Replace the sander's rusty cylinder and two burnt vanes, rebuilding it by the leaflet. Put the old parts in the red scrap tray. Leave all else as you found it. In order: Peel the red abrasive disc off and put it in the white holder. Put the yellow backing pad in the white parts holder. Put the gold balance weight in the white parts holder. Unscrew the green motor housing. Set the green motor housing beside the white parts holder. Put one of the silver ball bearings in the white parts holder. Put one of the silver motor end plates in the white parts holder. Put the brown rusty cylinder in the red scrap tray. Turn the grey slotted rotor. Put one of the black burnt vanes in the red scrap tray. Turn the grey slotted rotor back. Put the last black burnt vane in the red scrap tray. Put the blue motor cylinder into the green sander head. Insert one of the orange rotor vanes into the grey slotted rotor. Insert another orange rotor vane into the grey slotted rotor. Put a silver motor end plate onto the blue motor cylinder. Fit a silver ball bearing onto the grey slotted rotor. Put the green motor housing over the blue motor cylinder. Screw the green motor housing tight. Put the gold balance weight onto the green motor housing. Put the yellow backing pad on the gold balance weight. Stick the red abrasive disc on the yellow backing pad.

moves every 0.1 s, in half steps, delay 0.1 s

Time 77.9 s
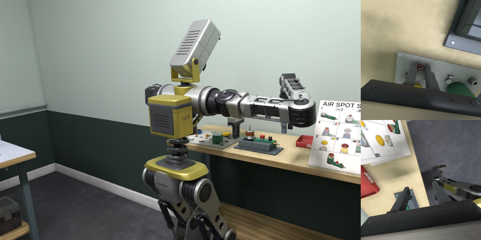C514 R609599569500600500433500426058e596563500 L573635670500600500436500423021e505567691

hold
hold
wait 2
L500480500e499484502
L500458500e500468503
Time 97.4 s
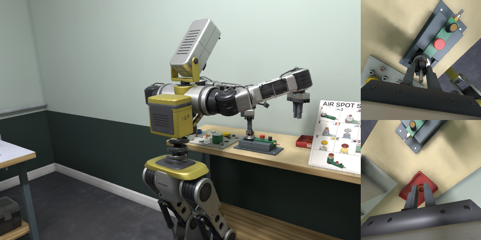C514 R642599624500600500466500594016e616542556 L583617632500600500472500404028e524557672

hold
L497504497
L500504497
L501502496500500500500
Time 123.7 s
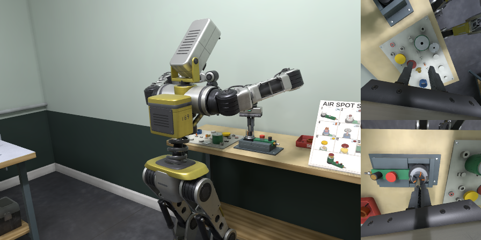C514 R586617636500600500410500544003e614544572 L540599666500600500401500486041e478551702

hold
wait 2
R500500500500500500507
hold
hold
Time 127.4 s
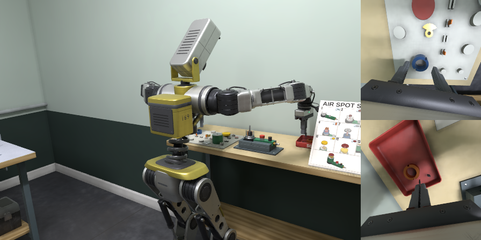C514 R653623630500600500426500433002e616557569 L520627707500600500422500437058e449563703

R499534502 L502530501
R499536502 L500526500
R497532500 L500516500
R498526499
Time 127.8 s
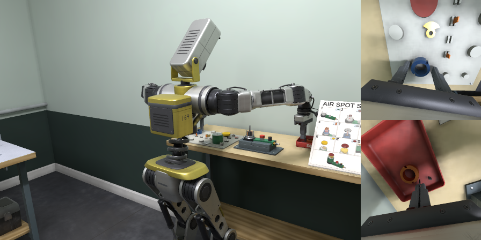C514 R652630630500600500426500433001e616560570 L520633707500600500422500437058e450565703

R500514500
hold
hold
L500500500500500500478
hold
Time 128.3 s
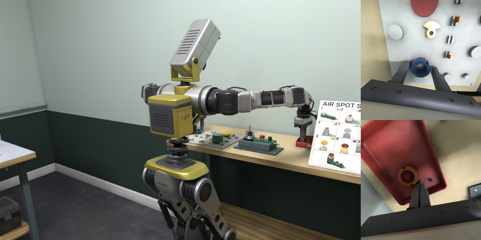C514 R652633630500600500426500433001e616562570 L520633707500600500422500437058e450565703

hold
hold
R500500500500500500510
R500500500500500500507
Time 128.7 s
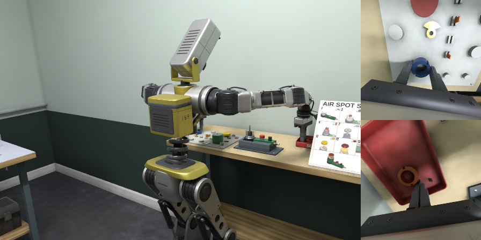C514 R652633630500600500426500433001e616562570 L520633707500600500422500437045e450565703

hold
hold
hold
hold
R500496500
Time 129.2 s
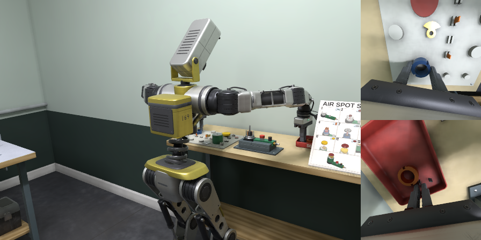C514 R652633630500600500426500433007e616562570 L520633707500600500422500437045e450565703

R500480500
R498458499
R495428493e504462485
R490404487e503448474
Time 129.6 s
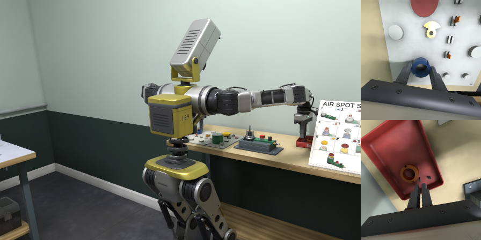C514 R652626630500600500426500433007e616560569 L520633707500600500422500437045e450565703

R482396481e502448466
R479404478e499456463
R484428482
R490456487499500502540
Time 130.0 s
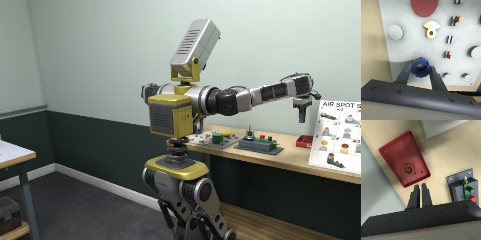C514 R649604626500600500426501433007e617549562 L520633707500600500422500437045e450565703

R497480495499500502540
R498494499500500500532
hold
hold
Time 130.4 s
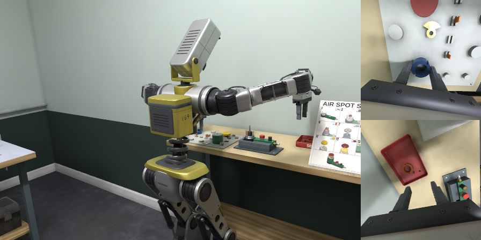C514 R648600625500600500426500433050e617546559 L520633707500600500422499437045e450565703

hold
L500480500
L500456500
L500430500
L504418495500504500500
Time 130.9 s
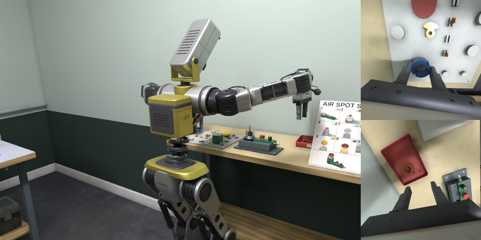C514 R648600625500600500426500433050e617546559 L520629707500600500422500437045e449564703

L521426474500524500500
L543444447500548500500e542476506
L562458424500568500500e565476506
L573470410500582500500
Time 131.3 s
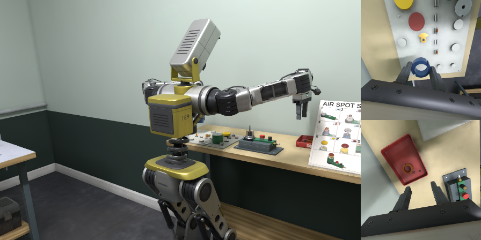C514 R648600625500600500426500433050e617546559 L525613702500600500412500453045e453558703

L577474405500586500500
L578472404498586499500
L577474402498588499500
L577474405500588500500e605480472
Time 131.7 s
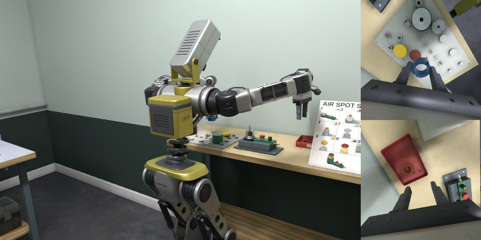C514 R648600625500600500426500433050e616547559 L542607681500600500401500516045e474556703

L577474405500586500500
L577474402498586499500
L577474402498588499500
L577474405501588498500
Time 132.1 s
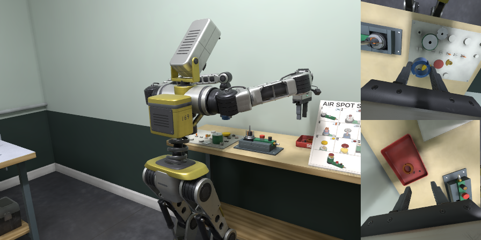C514 R648600625500600500426500433050e617547559 L560601659499600500433500575045e497552695

L577474405500586497500e588486427
L573478410498582499500e580486421
L559496427498568499500e560494433
L543518447500550497500
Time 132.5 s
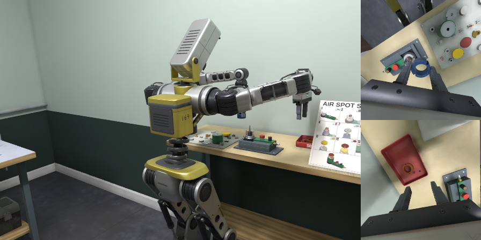C514 R648600625500600500426500433050e617546559 L577596639499600500494500600045e518550679

L523544475500526497500
L507562495
L500558500500500500500
L499544502
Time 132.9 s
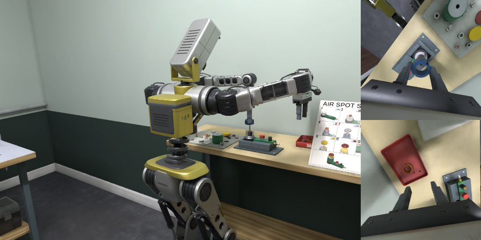C514 R648600625500600500426500433050e617546559 L583604631500600500517500598045e523554673

L500522500
hold
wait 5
L500500503
hold
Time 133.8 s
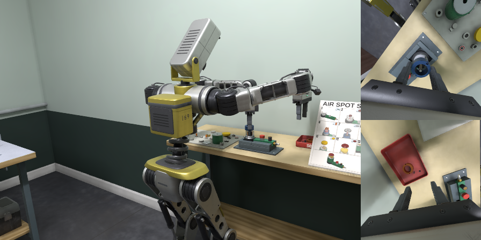C514 R648600625500600500426500433050e617546559 L583610631500600500517500599045e524557673

hold
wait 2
L501500496
hold
hold
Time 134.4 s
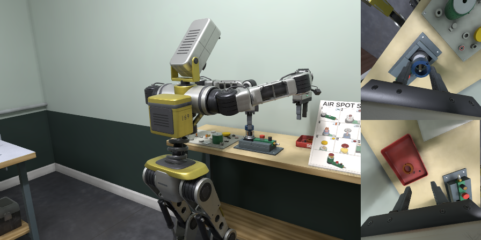C514 R648600625500600500426500433050e617546559 L583610631500600500517500599045e524557673

L500502500
L500506500
L500508500
L500508500
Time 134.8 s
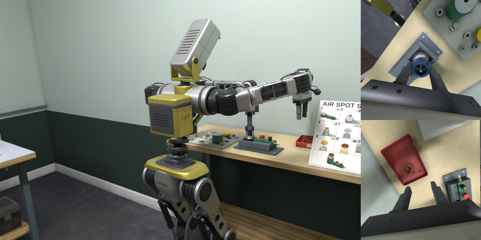C514 R648600625500600500426500433050e617546559 L583611631500600500517500599045e524558672

L498508499
L498510499
L500508500
L500508500
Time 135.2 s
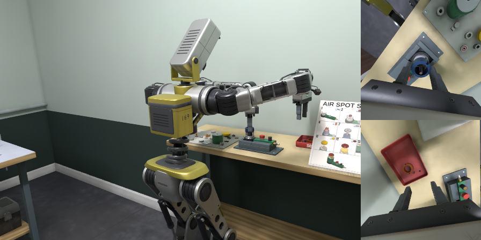C514 R648600625500600500426500433050e617546559 L583613631500600500517500599045e524559673

L500510500
L500510500
L500508500
L502508501
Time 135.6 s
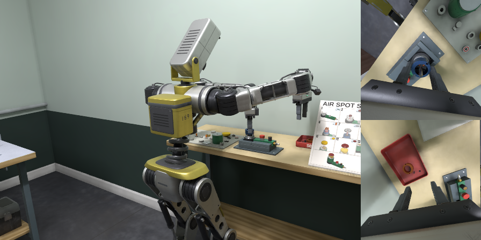C514 R648600625500600500426500433050e617546559 L583616631500600500517500599045e524560673

L502508501
L500508500
L500506500
hold
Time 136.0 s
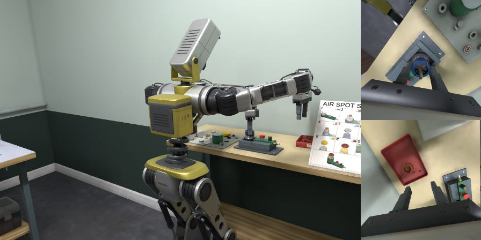C514 R648600625500600500426500433050e617546559 L583618631500600500517500599045e524561672

hold
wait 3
L498500499500500500513
hold
L500500500
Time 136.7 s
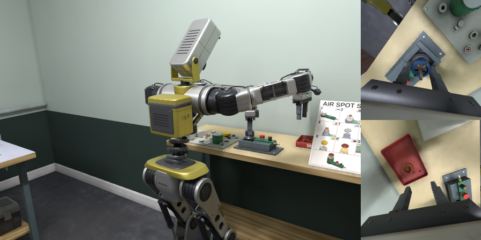C514 R648600625500600500426500433050e617546559 L583618631500600500517500599047e524562672

hold
L500490500
L500472500
Re500502500 L500448500e500466500
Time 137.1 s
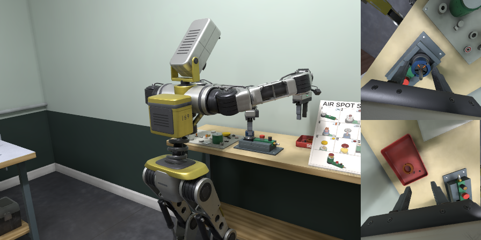C514 R648600625500600500426500433050e617546559 L583617631500600500517500599058e524561672

L499424502
L486428514500480500500
L464460535500446500500
L447492550500420500500
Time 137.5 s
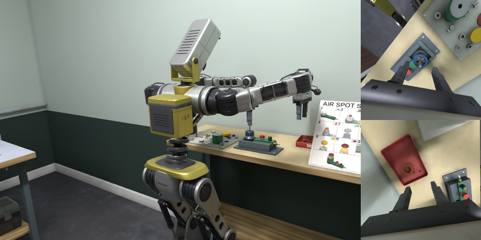C514 R648600624500600500426500433050e617547559 L582603632500600500511500599058e523553674

L439510556500410500500e441500563
L438520558499408502460e439502559
L437522559499406502460e435504555
L437522559499406502463
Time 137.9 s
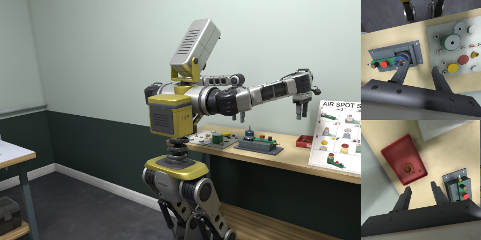C514 R648600625500600500426500433050e617546559 L569604644501600500448500586049e510553687

L438520558500406500500
L438520558502406501500
L436520556500406503500
L438520558499406502500e420506533
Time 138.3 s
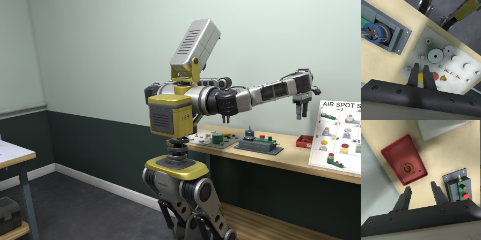C514 R648600625500600500426500433050e617547559 L554609657501600500404501529012e494555697

L437522559500406500500e416502527
L438522558500408500500
L439520556499410502500
L448530548499422502500
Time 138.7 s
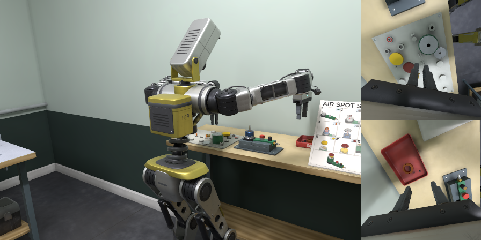C514 R648600625500600500426500433050e617546559 L540613670501600500409501459012e476557703

L464550532502446501500
L481556518502470501500
L494546508500488500500
L497530503
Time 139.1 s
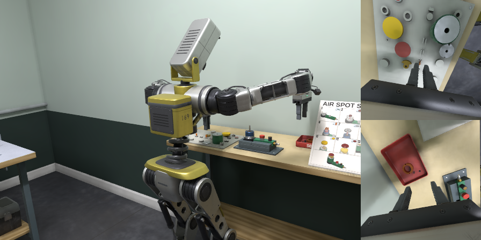C514 R648600625500600500426500433050e617546559 L532623677500600500435500424012e465562704

hold
hold
hold
hold
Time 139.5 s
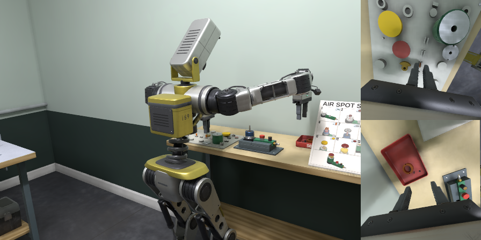C514 R648600625500600500426500433050e617546559 L531627678500600500436500423012e464564704

hold
L501510498
L503520500500502500500
L502522501499504502500
L500518500e506502499
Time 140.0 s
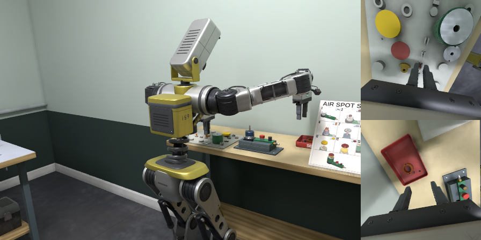C514 R648600625500600500426500433050e617546559 L532629678500600500435500424012e465565704

hold
L500502500
hold
L500500500500500500497
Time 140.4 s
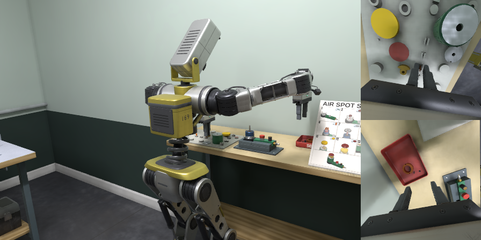C514 R648600625500600500426500433050e617547559 L532631678500600500434500424012e465565704

hold
L500500500500500500497
hold
L500500500500500500497
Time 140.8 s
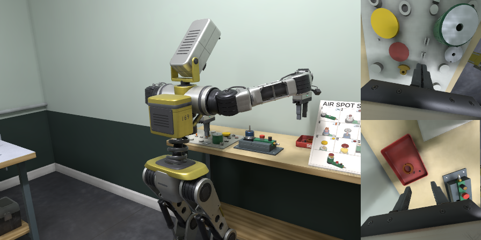C514 R648600625500600500426500433050e617547559 L532631678500600500434500424002e465565704

hold
hold
L500500500500500500506
hold
hold
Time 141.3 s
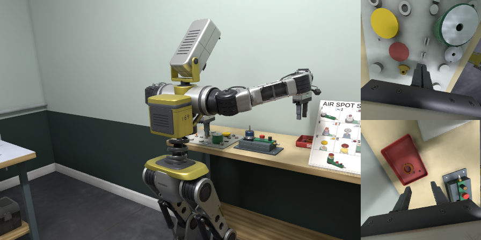C514 R648600625500600500426500433050e617547559 L532631678500600500434500424002e465565704

hold
hold
L500482500
L500462500
L500440500
